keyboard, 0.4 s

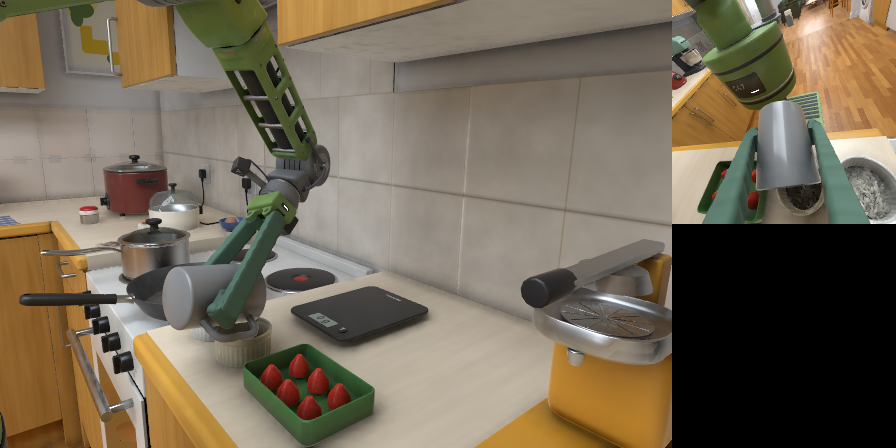R -188 253 594, -41 59 -69, -72 25 64, 96. Camera 351, 0 21 98, 100 -1 0

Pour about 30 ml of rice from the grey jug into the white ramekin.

> a19 r5 s19 x9
